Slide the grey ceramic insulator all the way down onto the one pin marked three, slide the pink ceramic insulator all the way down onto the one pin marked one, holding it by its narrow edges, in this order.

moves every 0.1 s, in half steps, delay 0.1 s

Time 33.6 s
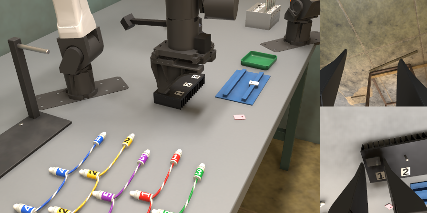C532 R498591411498600502547499588028 L624570409499600499591501541075

R504512496504500506500
R506512496
hold
hold
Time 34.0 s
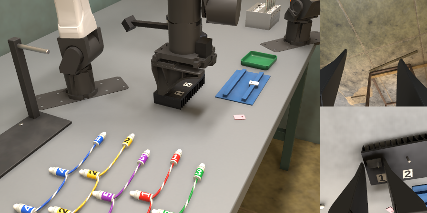C532 R498592411495600504547499588028 L624570409499600499591501541075

hold
R505504498501498498487
hold
hold
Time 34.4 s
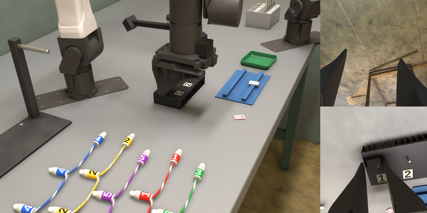C532 R498592411495600504547499588024 L624570409499600499591501541075

hold
R505504498499498497500
hold
R505504498499498497490
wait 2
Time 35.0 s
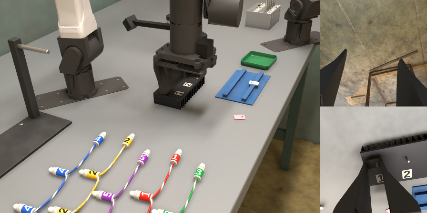C532 R498592411495600505547498588019 L624570409499600499591501541075

hold
R504494496497500492500
R504482497494500486500
R505468498491500478500
R506460501490498475500
R504466509494500486500
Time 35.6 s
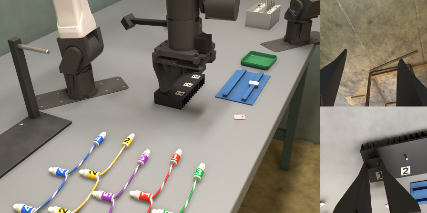C532 R498590411500600503546498589019 L624570409499600499591501541075

R506478523498500499500
R514492543504502511500
R523502561506506514500
R530508573507508517500
